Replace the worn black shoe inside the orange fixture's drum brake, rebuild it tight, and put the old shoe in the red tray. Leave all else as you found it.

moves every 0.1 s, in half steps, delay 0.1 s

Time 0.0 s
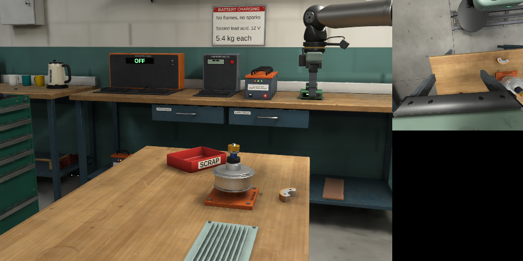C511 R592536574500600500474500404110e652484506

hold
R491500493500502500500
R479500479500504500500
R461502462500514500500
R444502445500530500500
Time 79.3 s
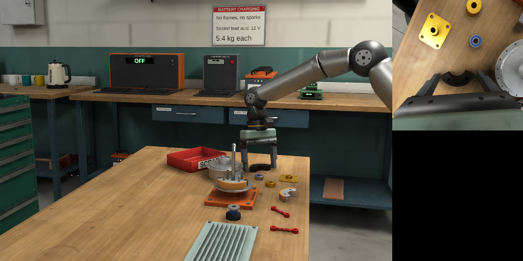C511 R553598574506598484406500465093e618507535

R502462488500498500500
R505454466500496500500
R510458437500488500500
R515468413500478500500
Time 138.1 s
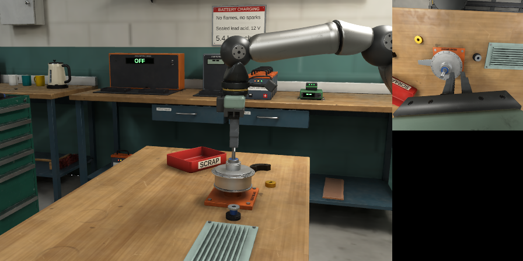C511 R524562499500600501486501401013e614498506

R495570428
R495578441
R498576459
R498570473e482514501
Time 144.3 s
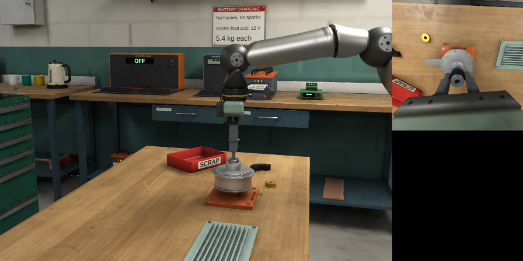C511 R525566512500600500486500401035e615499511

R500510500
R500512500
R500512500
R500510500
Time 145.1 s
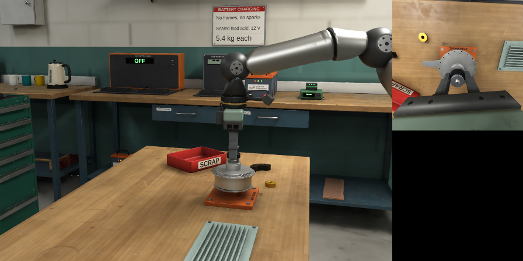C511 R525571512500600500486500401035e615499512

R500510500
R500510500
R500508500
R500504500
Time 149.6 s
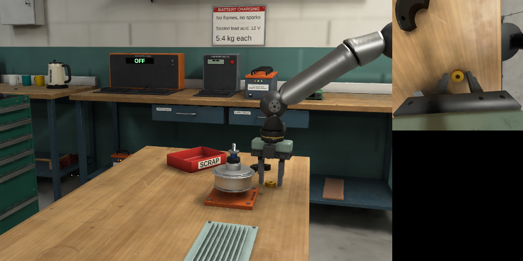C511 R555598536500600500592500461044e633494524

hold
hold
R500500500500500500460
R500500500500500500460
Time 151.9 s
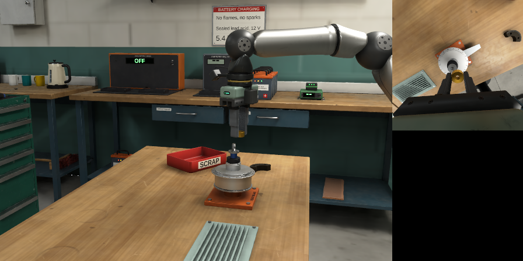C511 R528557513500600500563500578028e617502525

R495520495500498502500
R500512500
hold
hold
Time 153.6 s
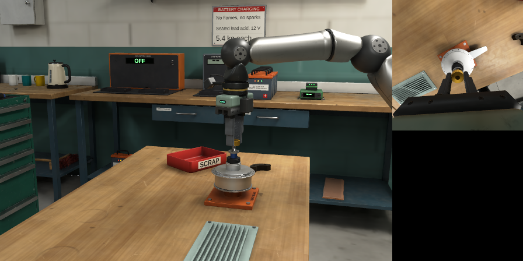C511 R525562512500600500561500579028e615503525

R500512500
R500510500
R500506500
hold
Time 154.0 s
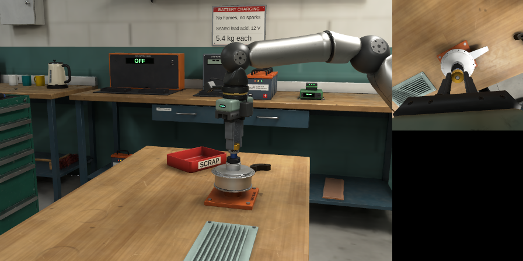C511 R525564512500600500561500579028e615504525

hold
R500504500500546500500
R500504500500592500500
R500504500500610500500
R500504500500614500500
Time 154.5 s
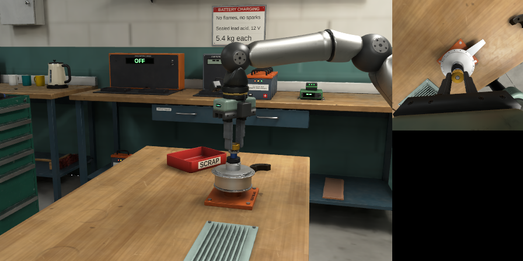C511 R525564512500600500584500554028e615502523

R500504500500616500500
R500504500500616500500
R502504500500616500500
R502504500500618500500e503494482
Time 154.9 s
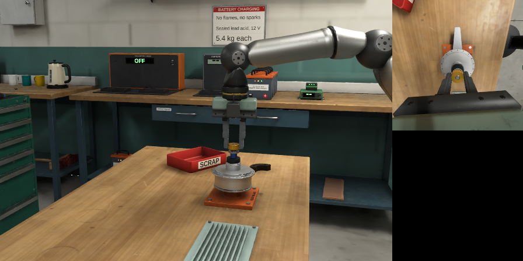C511 R525564512500600500596500471028e615500517

R502504500500618500500
R502504500500618500500
R502504500500616500500
R502502500500616500500
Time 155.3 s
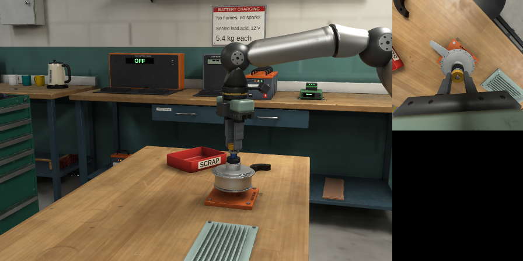C511 R525564512500600500537500407028e616499512

R502502500500618500500
R502502500500616500500
R502502500500616500500
R502502500500618500500
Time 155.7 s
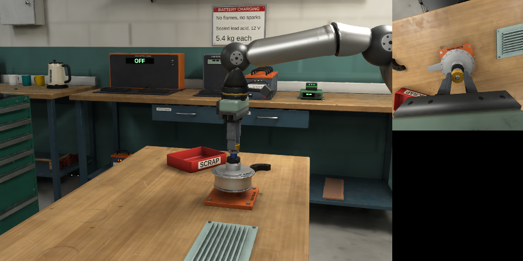C511 R525564512500600500452500412028e615498507

R502502500500618500500
R502502498500616500500
R502502498500616500500
R502502498500616500500e500500490
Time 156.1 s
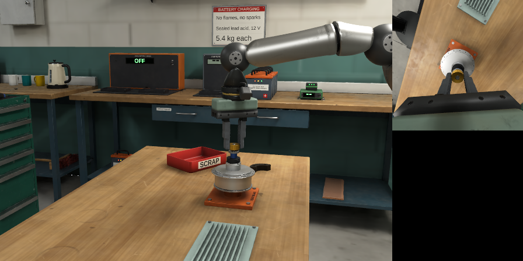C511 R525564512500600500404500471028e615497503

R500502500500618500500
R500502500500616500500
R500502500500612500500
R500502500500600500500
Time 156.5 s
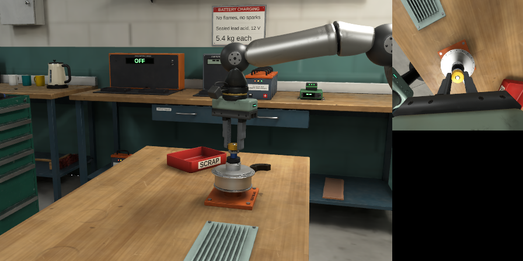C511 R525564512500600500424500565028e614498500

R500502500500562500500
hold
hold
hold
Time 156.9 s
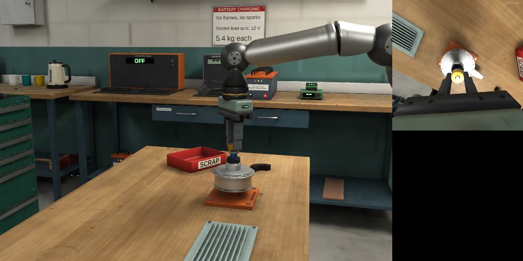C511 R525564512500600500463500593028e614497498

R500502500500500500512
hold
R500502500
hold
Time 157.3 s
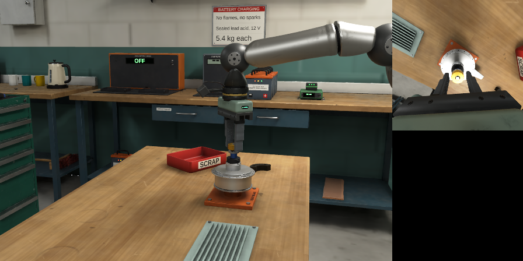C511 R525565512500600500463500593040e614497498

R500500500500474500500
R500500500500432500500
R500500500500402500500
R500500500500390500500
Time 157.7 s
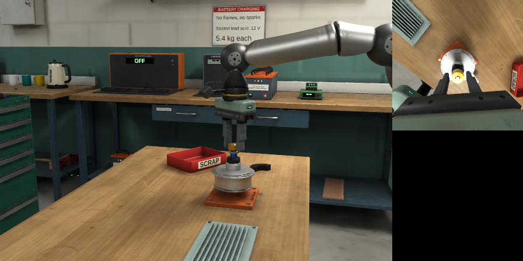C511 R525565512500600500434500575040e614497499

R500500500500386500500
R500500500500384500500
R500498500500384500500
R500500500500384500500
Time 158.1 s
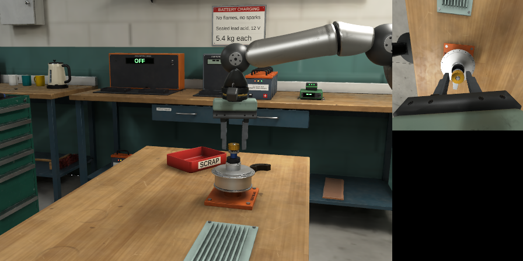C511 R525565512500600500400500497040e615497502

R500500500500386500500
R500500500500386500500e500502526
R500500500500384500500
R500500502500384500500
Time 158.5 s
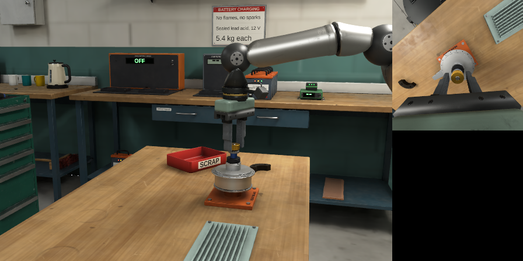C511 R525565512500600500439500421040e615498506

R500500500500386498500
R500500500500386498500
R500500500500386500500
R500500500500384500500
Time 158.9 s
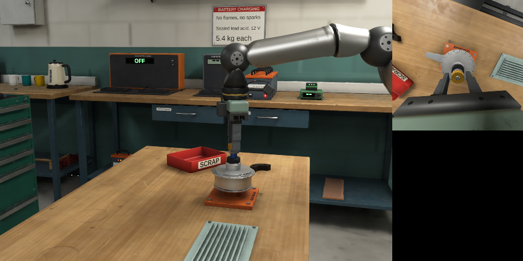C511 R525565512500600500523500403040e615499511

R500500500500384500500
R500500500500386500500
R500500500500386500500e500508528
R500500500500384500500
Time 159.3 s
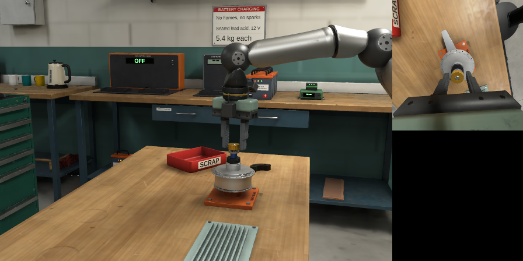C511 R525564512500600500584500446040e616499515

R500500500500384500500
R500500498500386500500
R498500500500388500500
R500500502500390500500
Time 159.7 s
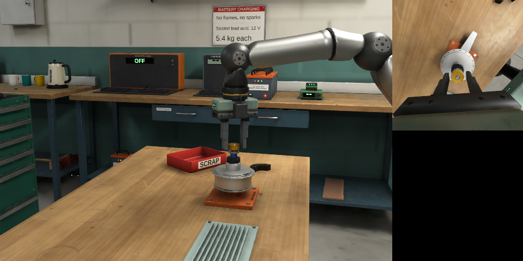C511 R525564512500600500591500541040e615502521

R500500500500418500500
R500500500500462500500
R500500500500490500460
R500500500500500500500
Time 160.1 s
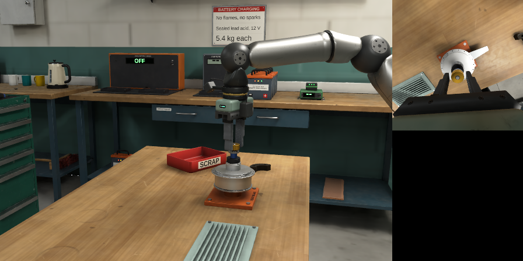C511 R525564512500600500561500579039e615503525

hold
hold
R500500500500524500500
R500500500500568500500
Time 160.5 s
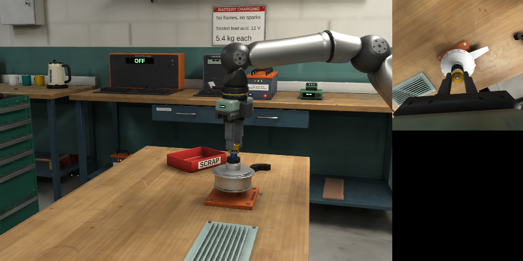C511 R525564512500600500563500578028e615503525

R500500500500600500500e503492482
R500500500500610500500
R500500500500614500500
R500502500500616500500
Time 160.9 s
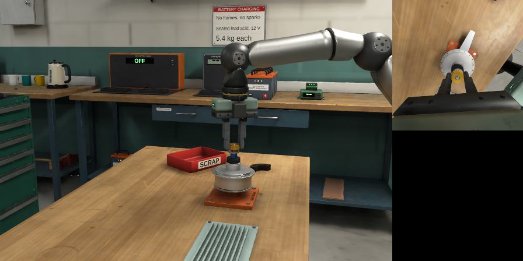C511 R525564512500600500597500524028e615502521

R500502500500614500500
R502502500500614500500
R502502500500616500500
R502502500500616500500
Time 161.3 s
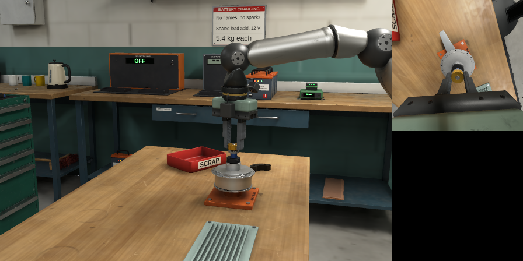C511 R525565512500600500573500432028e616500515

R502502500500614500500
R502502500500614500500
R502502500500614500500e500498486
R502502500500616500500
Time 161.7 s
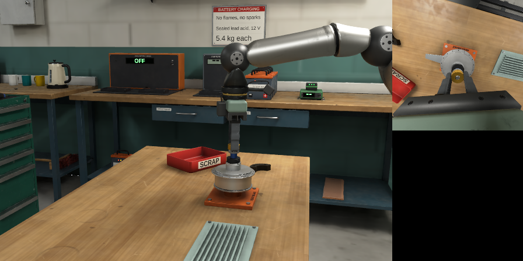C511 R525565512500600500494500400028e615498510

R502502500500616500500
R502502500500616500500
R502502500500616500500
R502502500500614500500
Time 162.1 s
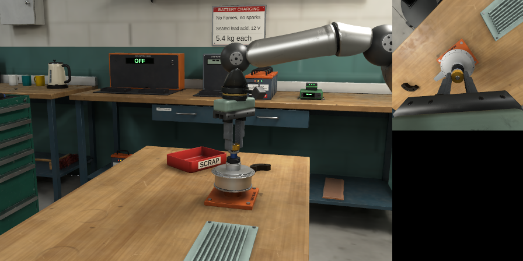C511 R525565512500600500418500442028e615498506

R502502500500614500500
R502502500500616500500
R502502500500614500500
R500502500500614500500
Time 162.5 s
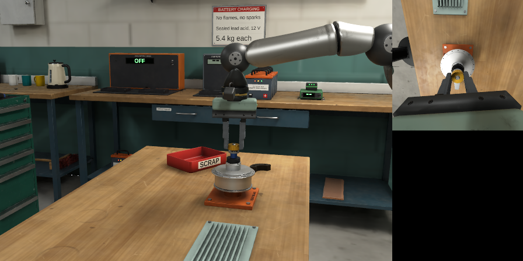C511 R525565512500600500404500526028e615497502

R500502500500614500500
R500502500500610500500
R500502500500582500500e501498494
R500502500500538500500
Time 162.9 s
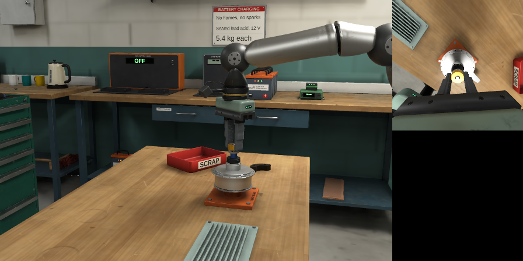C511 R525565512500600500454500589028e614497497

hold
hold
R500502500500500500512
hold
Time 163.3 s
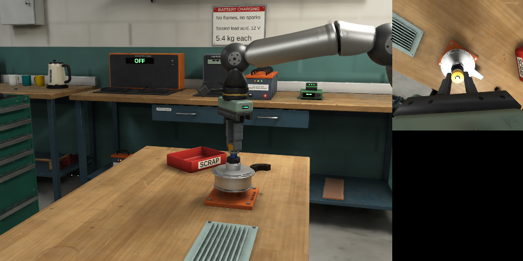C511 R525565512500600500463500593029e614497498

hold
R500500500
R500500500500492500500
R500500500500454500500
